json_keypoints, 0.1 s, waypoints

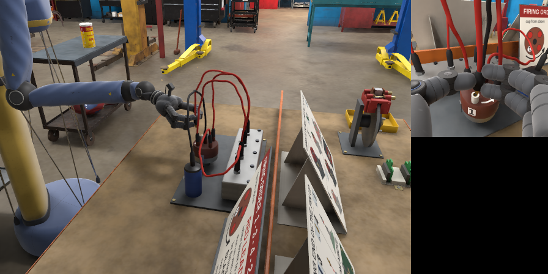R 573 -803 171, 47 -86 -22, -88 -48 0, 6, tips 0 -16 158, 15 12 159, -15 13 160. Base. Camera 173 -1796 686, 35 80 -48, 91 -41 -1
{"arm": {"points": [516.9, -699.7, 197.4, 584.3, -796.4, 171.2, 561.5, -808.8, 171.2], "thumb": [0.0, -16.1, 157.8], "index": [15.2, 11.9, 159.3], "middle": [-15.2, 12.8, 159.9]}, "base": [0.0, 0.0, 0.000]}

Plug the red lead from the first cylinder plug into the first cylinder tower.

{"arm": {"points": [523.1, -711.0, 191.5, 587.6, -809.2, 165.2, 570.0, -818.7, 165.2], "thumb": [0.0, -1.7, 148.2], "index": [15.2, -0.7, 152.0], "middle": [-15.2, -1.0, 152.4]}, "base": [0.0, -0.4, 0.001]}
